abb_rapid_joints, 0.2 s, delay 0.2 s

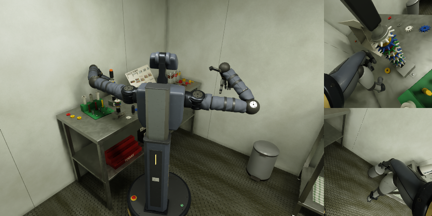R joints 111 98 -66 133 -95 108 -123, 330 -429 1085, 0 0 -100, 87 -50 0, 96, tips 15 -12 123, 21 106 124, 4 106 125, -13 107 122, -28 104 102. L joints 101 70 -99 46 127 -84 -71, 524 587 949, -4 -2 -100, -69 72 1, 31, tips 16 -16 107, 16 -79 107, 6 -44 74, -10 -41 66, -21 -39 59. Torso joints 602. Base. Camera -1067 -161 1613, 88 13 -46, 15 -99 2
T_ROB_R: MoveAbsJ [111.3,98.2,-65.9,133.1,-95.0,107.8,-122.7], vmax, fine, tool0;
T_ROB_R: g_MoveTo 96.0;
T_ROB_R: Set_thumb [14.9,-12.1,123.1];
T_ROB_R: Set_index [21.1,105.6,124.2];
T_ROB_R: Set_middle [3.9,106.3,125.3];
T_ROB_R: Set_ring [-12.5,106.7,121.6];
T_ROB_R: Set_little [-28.1,104.4,102.2];
T_ROB_L: MoveAbsJ [101.1,70.4,-99.1,45.9,126.8,-83.6,-71.1], vmax, fine, tool0;
T_ROB_L: g_MoveTo 30.7;
T_ROB_L: Set_thumb [16.4,-15.5,107.3];
T_ROB_L: Set_index [16.1,-78.7,107.4];
T_ROB_L: Set_middle [6.4,-43.8,74.4];
T_ROB_L: Set_ring [-9.8,-40.7,66.3];
T_ROB_L: Set_little [-21.2,-39.3,59.2];
Set_torso [602.2];
Set_base [0.0,0.0,0.0];

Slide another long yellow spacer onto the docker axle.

T_ROB_R: MoveAbsJ [111.3,98.3,-65.8,133.1,-95.0,107.9,-122.7], vmax, fine, tool0;
T_ROB_R: Set_thumb [14.9,-12.0,123.1];
T_ROB_L: MoveAbsJ [89.6,66.4,-101.3,42.6,135.4,-73.7,-80.8], vmax, fine, tool0;
T_ROB_L: g_MoveTo 30.5;
T_ROB_L: Set_thumb [16.4,-15.5,107.4];
T_ROB_L: Set_index [16.1,-78.8,107.4];
T_ROB_L: Set_middle [6.4,-43.8,74.5];
T_ROB_L: Set_little [-21.8,-39.5,58.7];
